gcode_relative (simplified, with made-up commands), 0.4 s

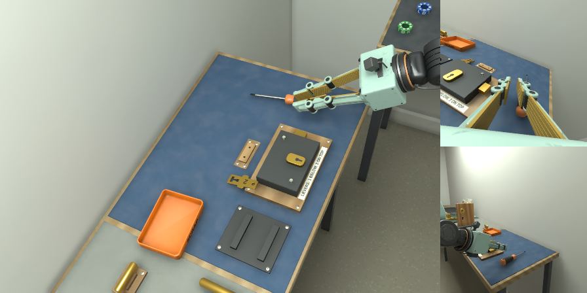R 946 -379 75, 85 24 -47, 32 -94 10, 20. Camera 683 345 990, 35 -46 -82, -88 -45 -13

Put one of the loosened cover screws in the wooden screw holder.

G91 G1 X2.2 Y29.1 Z2.1 A-6.3 B13.8 C4.5 S20.3
